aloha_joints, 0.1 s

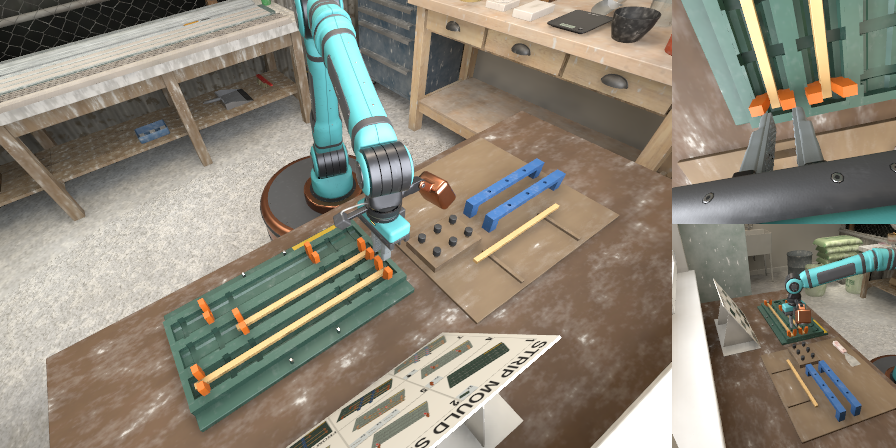R joints 41 10 95 0 75 -110, 583 -453 92, -1 0 -100, -93 36 1, 19. Base. Camera 822 -851 695, -45 50 -74, 80 59 -9
[0.711, 0.174, 1.660, -0.009, 1.307, -1.914, 0.17, 0.000, 0.000, 0.000]

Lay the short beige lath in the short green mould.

[0.604, 0.178, 1.655, -0.001, 1.309, -1.810, 0.17, 0.000, 0.000, 0.000]
